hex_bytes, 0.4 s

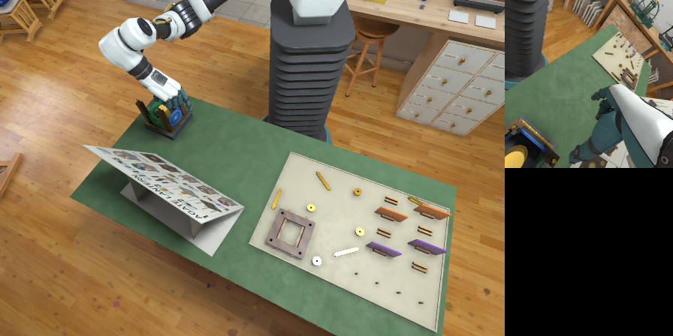R -285 614 574, -14 99 5, 95 15 -27, 72, tips 15 -12 123, 15 106 123, 7 44 75, -10 40 66, -21 38 59. Base. Camera 823, -3 88 47, 100 4 0

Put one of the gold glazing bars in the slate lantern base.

8008017FF8008008004078008008008008008008008008008008008008008008008F87F3A97
